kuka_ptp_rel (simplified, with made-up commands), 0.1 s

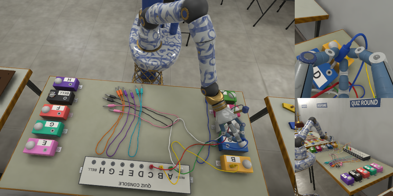R joints -36 49 1 97 1 -35 95, 642 428 166, 76 55 -36, 55 -83 -10, 15, tips 0 -18 146, 13 8 145, -12 7 146. Torso joints 529. Base. Camera 857 23 844, -49 -1 -87, -7 100 3

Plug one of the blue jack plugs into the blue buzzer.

PTP_REL {A1 0.43, A2 2.71, A3 -0.14, A4 -0.57, A5 -2.01, A6 -4.83, A7 -0.60}
GRIP(0.6)
SET_index({index_x -2.4, index_y 1.3, index_z -1.0})
SET_middle({middle_x 2.4, middle_y 1.8, middle_z -1.4})
